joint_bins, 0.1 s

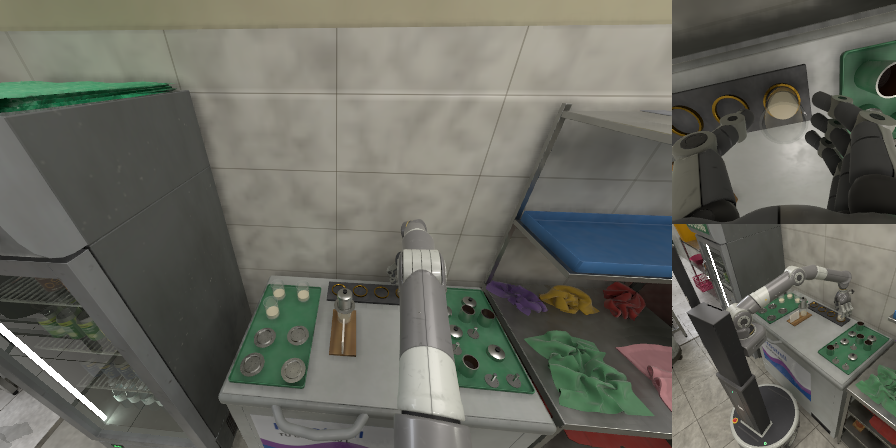R joints 21 69 -9 46 -13 75 72, 743 -325 92, 1 -4 -100, -52 -86 3, 77, tips 0 -53 176, 30 44 178, 0 47 178, -30 43 178. Torso joints 870. Base. Camera 28 138 901, 83 -17 -54, -20 -98 0

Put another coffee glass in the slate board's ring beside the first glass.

128 127 128 128 128 129 128 121 128 129 128 128 128 128 128 128 128 128 128 128 128 128 128 128
